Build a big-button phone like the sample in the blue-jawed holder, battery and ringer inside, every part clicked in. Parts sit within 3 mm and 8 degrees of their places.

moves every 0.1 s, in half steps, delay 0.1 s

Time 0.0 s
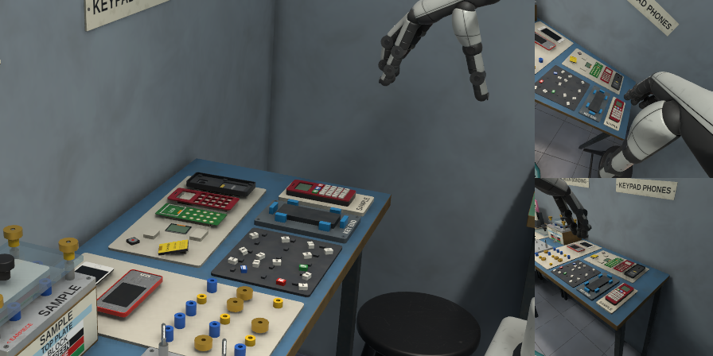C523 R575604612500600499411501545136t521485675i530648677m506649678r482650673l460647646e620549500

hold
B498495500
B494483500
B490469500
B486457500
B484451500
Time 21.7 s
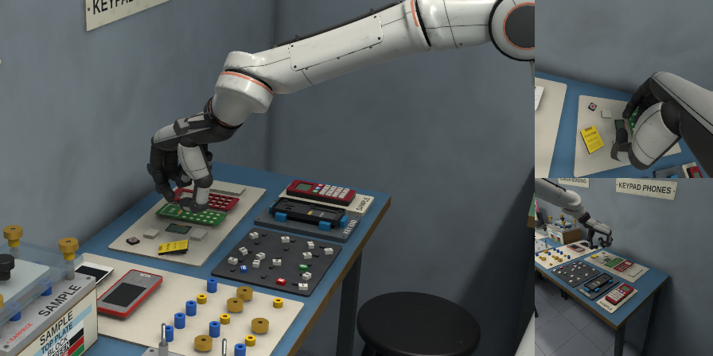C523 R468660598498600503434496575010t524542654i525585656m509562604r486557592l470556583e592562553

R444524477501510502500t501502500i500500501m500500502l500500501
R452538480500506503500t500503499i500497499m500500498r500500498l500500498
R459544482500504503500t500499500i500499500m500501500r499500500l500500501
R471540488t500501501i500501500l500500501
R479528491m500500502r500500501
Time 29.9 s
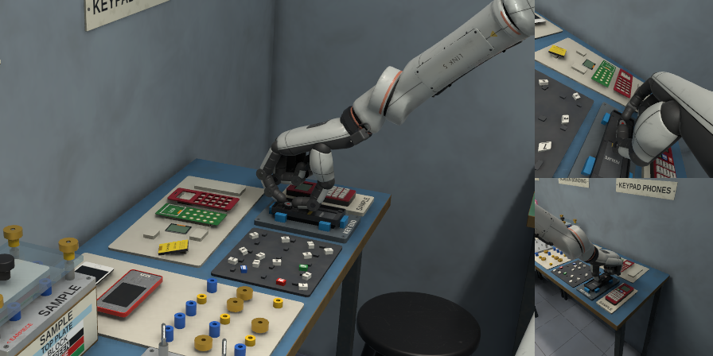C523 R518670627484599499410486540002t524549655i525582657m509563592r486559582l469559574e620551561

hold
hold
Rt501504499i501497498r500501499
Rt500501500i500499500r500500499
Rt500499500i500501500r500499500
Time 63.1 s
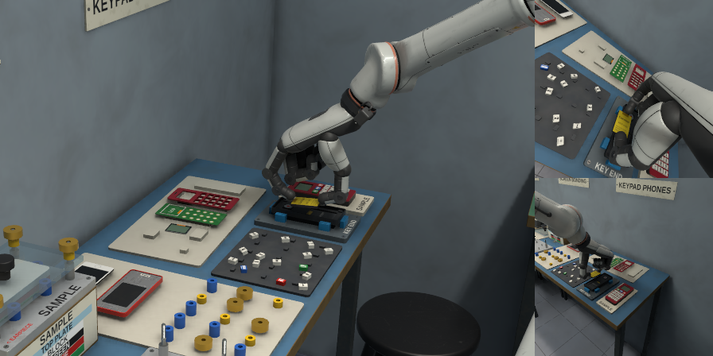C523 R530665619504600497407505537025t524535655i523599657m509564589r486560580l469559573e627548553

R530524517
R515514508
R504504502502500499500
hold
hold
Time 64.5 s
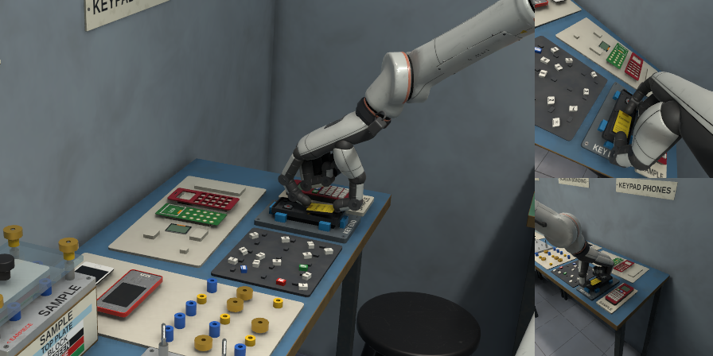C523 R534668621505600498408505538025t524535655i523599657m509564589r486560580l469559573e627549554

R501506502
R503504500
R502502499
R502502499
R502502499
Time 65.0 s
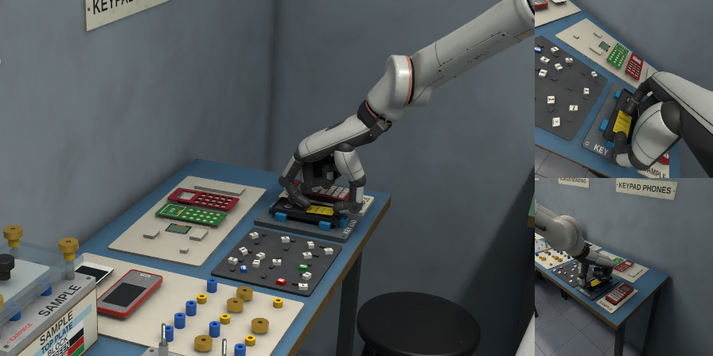C523 R534670621503600497408504538025t524535655i523599657m509564589r486560580l469559573e627549554

hold
hold
Rt501505499i501495498r499501499
Rt500502500i500498500r500501500
Rt500499500i500501500r500499500
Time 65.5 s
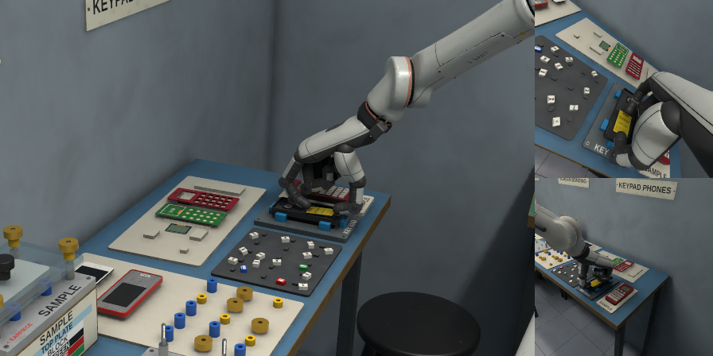C523 R534670621503600497408504538025t524535655i523599657m509564589r486560580l469559573e627549554

Rt500498500i500502500r500499500
Rt500497500
hold
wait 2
R501496502
R501494502
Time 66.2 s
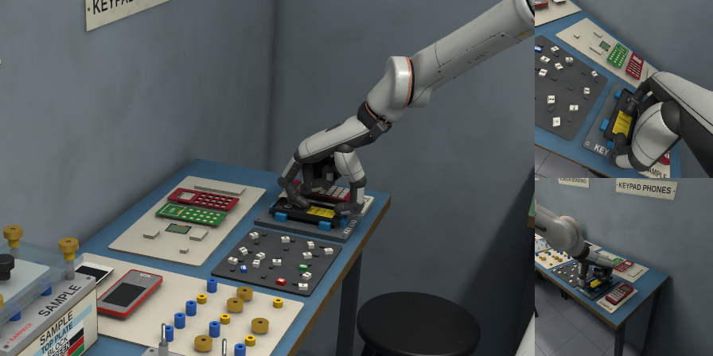C523 R534670621503600497408504538028t523533655i523601657m509564589r486559580l469559573e627549554

Rt500505500i500498500m500498516r500498514l501496512
R501496502501500502500t501508500i501492500
R503498503504498505500i501488500r500499511
R504498505502498506500i501495500
R503498503502498506500i500495500
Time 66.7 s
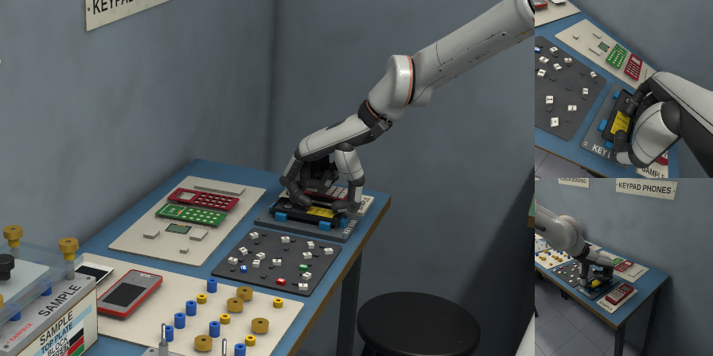C523 R534669621502600498407502538017t524539655i524594657m509562605r486557593l470555584e627549554

R503500500504498505500
R504500499504498505500t500502500i500497500
R502502499t500503500
R500506500t500499500
R500510500t500501499i501497499m500500499r500500499l500500499
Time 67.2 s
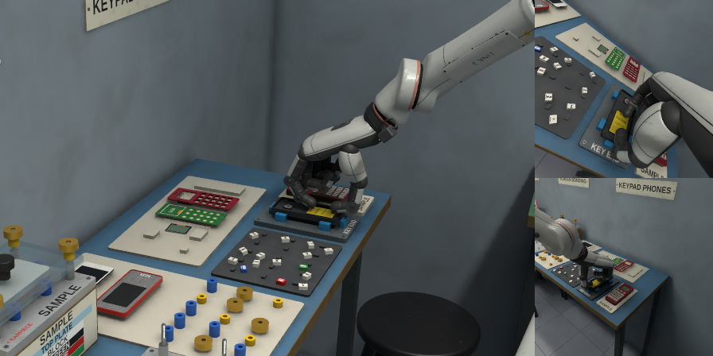C523 R534670622497600501407497536012t524542655i525589657m509562605r486557594l470555585e628548554

R502512499t500501500i500500499m499500501r500499500l501500500
R503518497t500502500i500499500m499500500
R503522497500498500500t500504499i500497499m500500497r500500497l501501498
R502524499t501506499i501494499m500500495r500500496l501500496
R502526499m500500495r500500496l501500496
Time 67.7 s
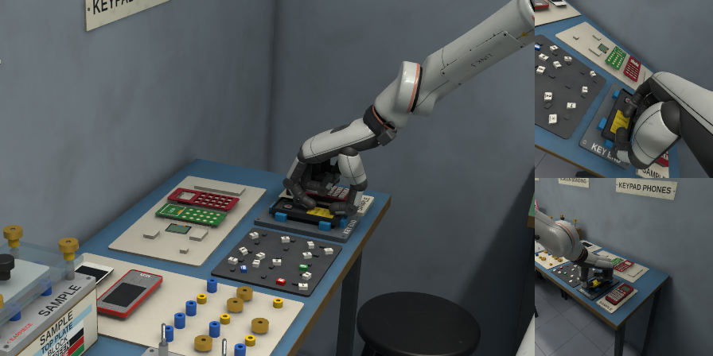C523 R534671622497600501407497536010t524543653i525588655m509562604r486557593l470555584e627549554

Rm500500495r500500496l501501496
Rm500500496r500500496l501501496
R502518496t500502502i500501502m500500496r500501496
R502512496i499502502m500500496r500501496l500500497
R500504497t499497504i498506503m500500504r500500503l500499503
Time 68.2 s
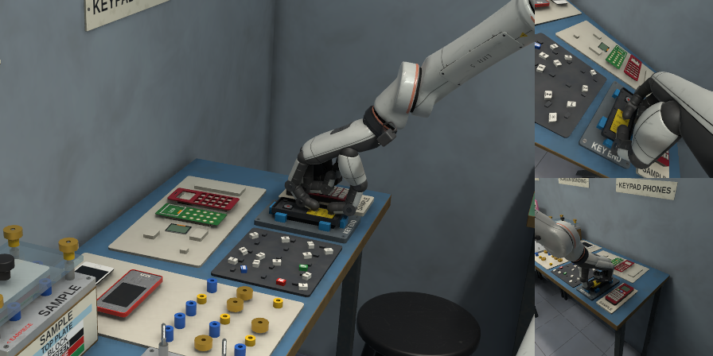C523 R534671622498600500407498536004t525547651i526583654m509562596r486557586l471557577e627549555

R500500497t499496504i498507503
R499500498t499495503i498508503l500499504
Rt499495503m500500503r499500503l500499503
R502502499i499504502m500500503r499500503
Rt500495502m500500503r500500503l500500503
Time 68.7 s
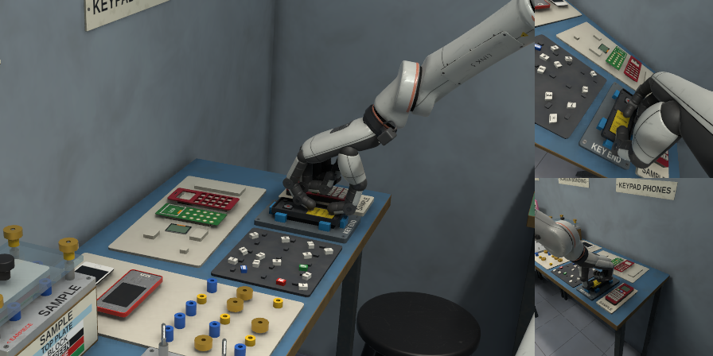C523 R534671622497600500407497535008t524546654i525589656m509562600r486556589l470555581e628549554

R500500500m500500503r500500503
R500500500m500500503r500501502l500501502
hold
Ri500500501
Rt500499500i500499500
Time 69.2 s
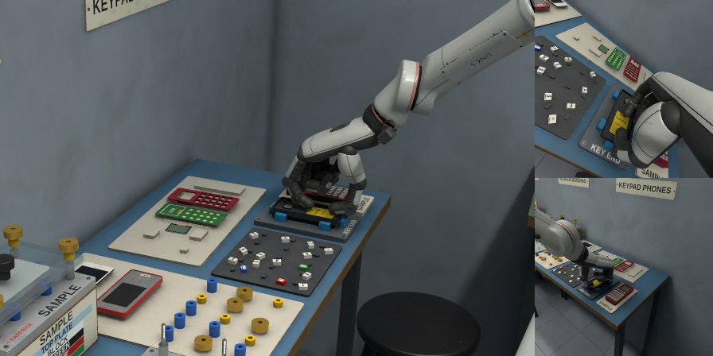C523 R533670622497600501407497535013t524542655i524591658m509561605r486557594l469556585e628549554

hold
Ri500498500
Rt500501500
R503498497
R502494499t500499500i500500499
R497480500t499493500i499507499
R490464501t498488501i498512500
R480458498498500501500t496486510i497516511
R470460499496500501500t497486517i497516521
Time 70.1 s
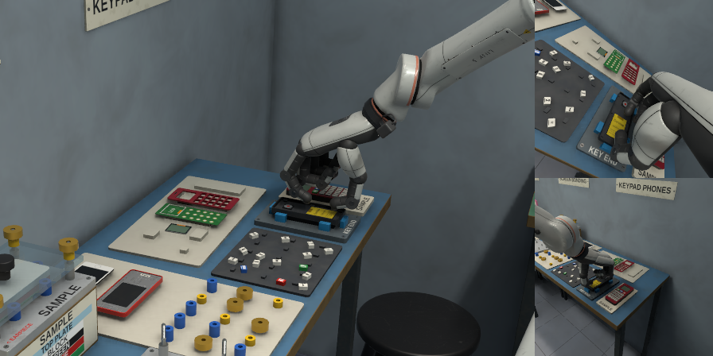C523 R532666622497600501407497535021t523536656i524597657m509561605r486557594l469556585e629548553

R460468500494498502500t502484518i499515517
R452480502494498502500t502483511i501513508
R447488503491498502500t501484504i501514501
R443490501490498503500t500490501
R440492501491500505500t499494500
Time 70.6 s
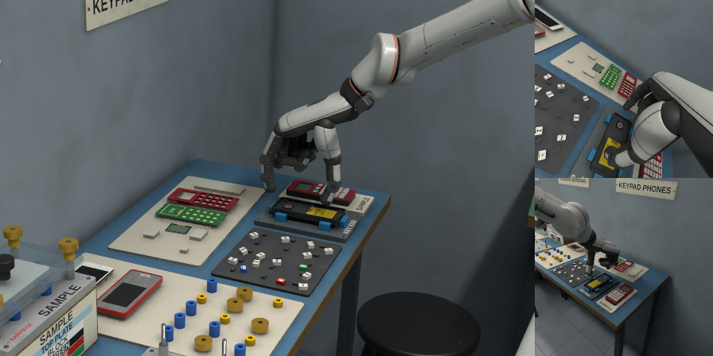C523 R521659622496600495406498534060t523510677i522623678m509561605r486557594l469556585e624550556

R440494501493500504500t499497500
R442496499493498504500
R443498501492498506500
R443498501492500506500
R443500501491500505500
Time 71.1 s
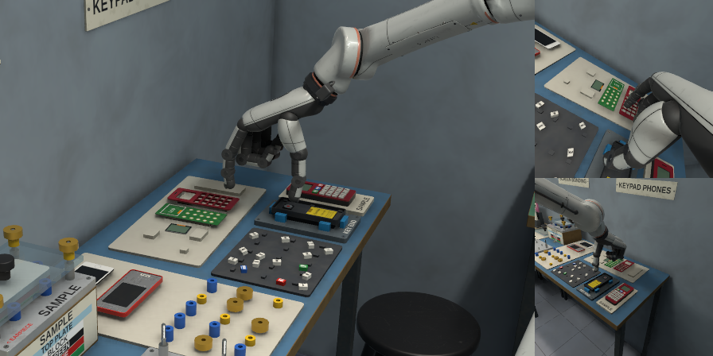C523 R504658622494599487406499533069t521504677i522628678m509561605r486557594l469556585e613554564

R443502501491500505500
R443504501494500505500
R443504501494498505500
R443506501491498505500
R446512501491500505500
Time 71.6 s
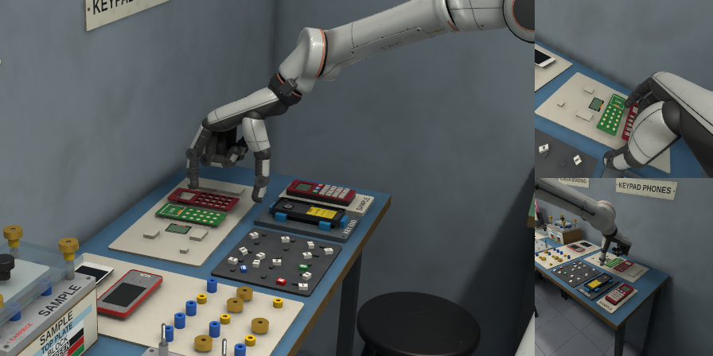C523 R487659622492597479405499532069t521504677i522628678m509561605r486557594l469556585e602561570

R450518500494500505500
R462522501
R472524500498500504500
R484516500
hold
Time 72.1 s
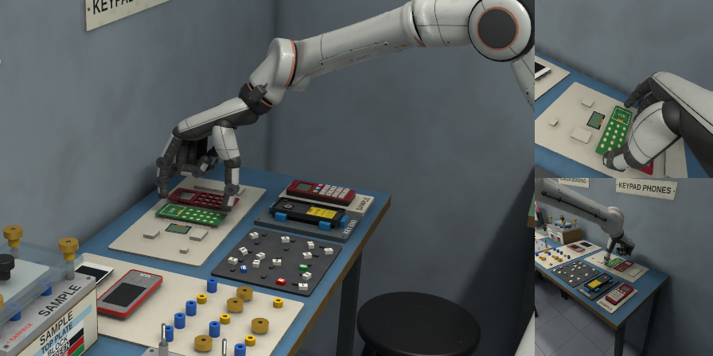C523 R474665622490596473405499531069t521504677i522628678m509561605r486557594l469556585e592570576

hold
hold
hold
R502500499500502500500
R502504499502502499500
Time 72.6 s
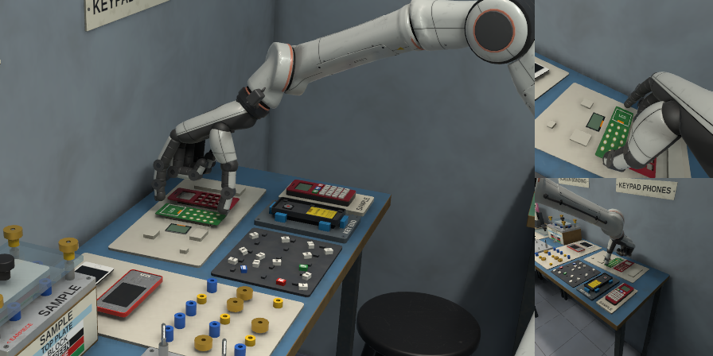C523 R474666622489596474405498532069t521504677i522628678m509561605r486557594l469556585e592569576

R502506499
R502508499
R502508499
R502508499
R502506499
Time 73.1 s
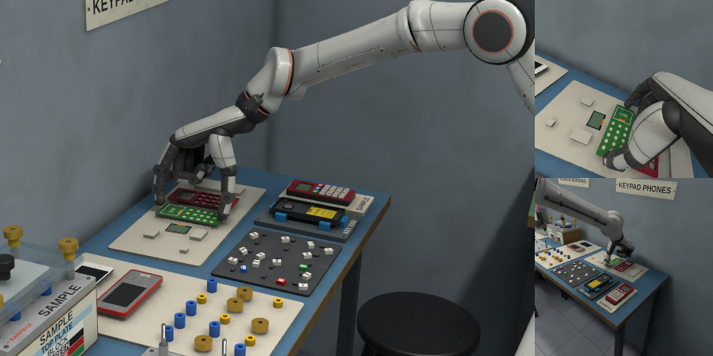C523 R474668622490596474405499532069t521504677i522628678m509561605r486557594l469556585e592570576

R503504500
R503502500
Rt500503500i500495501
Rt500508500i500493501
Rt500505500
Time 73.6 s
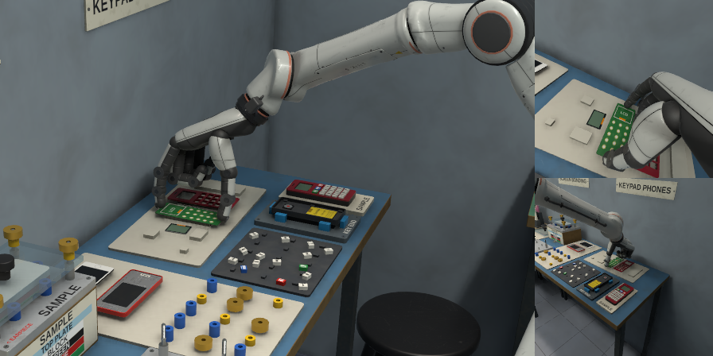C523 R474669622490596474405499532067t522505677i522626678m509561605r486557594l469556585e591570576

Rt499505500
Rt499504500i500502500
hold
Rt500501500i500500499
Rt500504500i500495500m500500498r500500498l501500499
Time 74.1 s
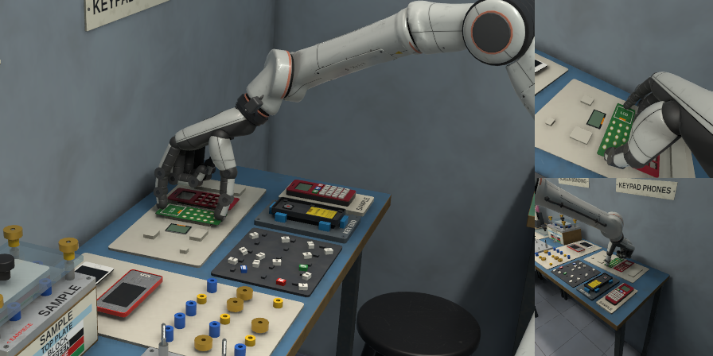C523 R474669622490596474405499532061t522511677i522624678m509561605r486557594l469556585e591570576

Rt500507500i500491500m500499495r500500496l501501496
R502496499t500508500r500500496
R502490499m500500495r500500496l501501496
R509476498m500500495r500500496l501501497
R520462499t500508500r500501496l501501497
R544458502m500500496r500501496l500501497
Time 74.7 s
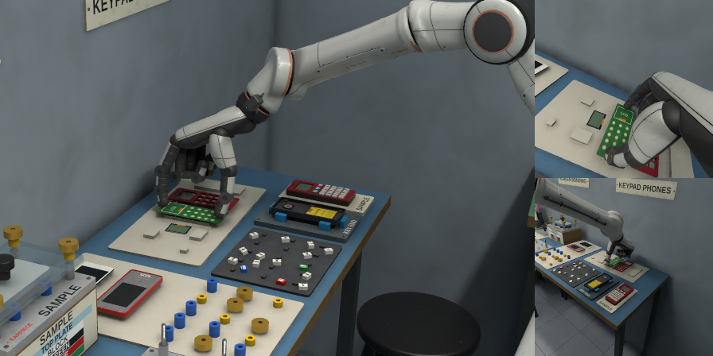C523 R474667621490596474405499532060t522511677i521623678m509561598r486557588l470557579e592569576

R568462503m500500496r500501496l500500497
R589472503497502500500m500500496r500501496l500500497
R602484503499502498500i501492500m500501496r499501496l500501497
R605494503499502498500
R603498502m500502498r499502498l500501498
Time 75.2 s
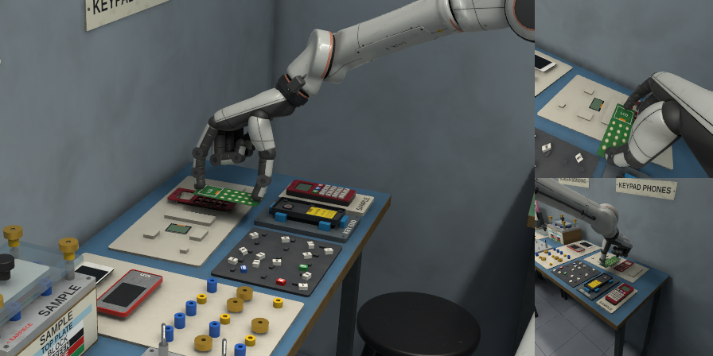C523 R494659622489596475406498534060t522511677i521623678m509561592r486559582l470558574e606559570

R602504503499500498500
R599508503499502498500
R588508502
R572508502
R551510501
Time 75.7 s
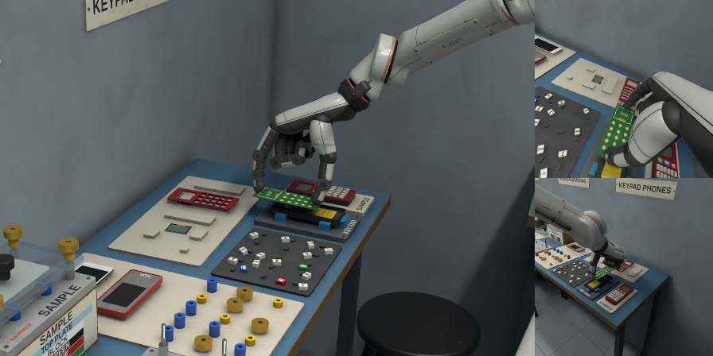C523 R520660623487596475407497536061t522511677i522623678m509563590r485560580l469559573e621552563

R531512500
R514508501
R506502500500500497500
hold
hold
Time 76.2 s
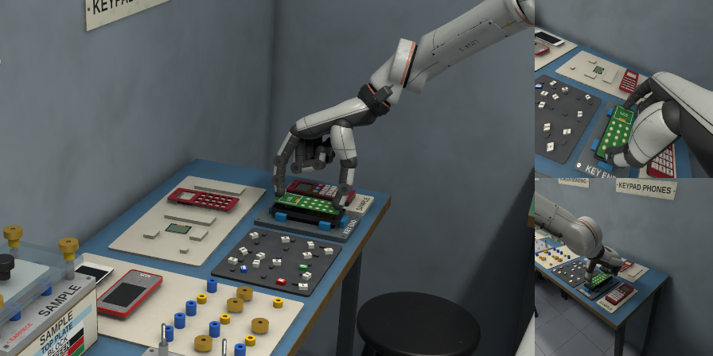C523 R527662624488596474407498536061t522511677i522623678m509563590r485560580l469559573e624551562

R500502500500500497500
R500506497
R500506497
R502506499
R503504500500502500500
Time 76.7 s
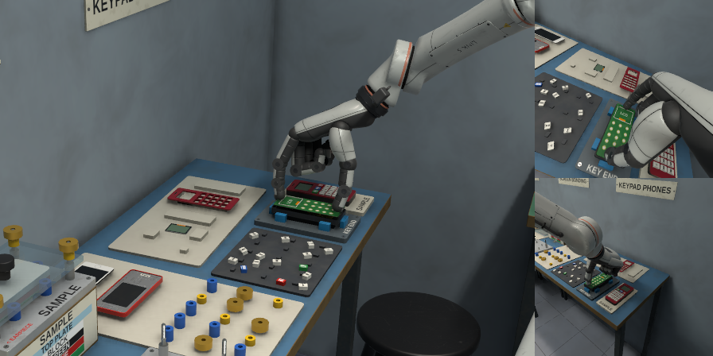C523 R527663623490596474407500536061t522511677i522623678m509563590r485560580l469559573e623551563

R502504499
hold
hold
hold
Rt500504500i500496500
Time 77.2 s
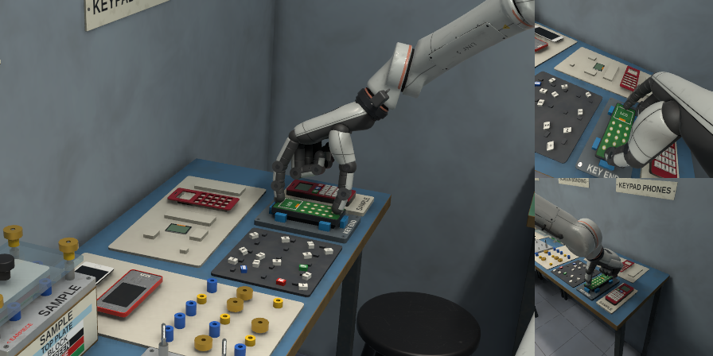C523 R527664623489596474407500537060t522511677i522623678m509563590r485560580l469559573e623551563

Rt500499500i500501500
hold
Rt500498500i500502500
Rt500497500i500503500
Rt500496500i500504500
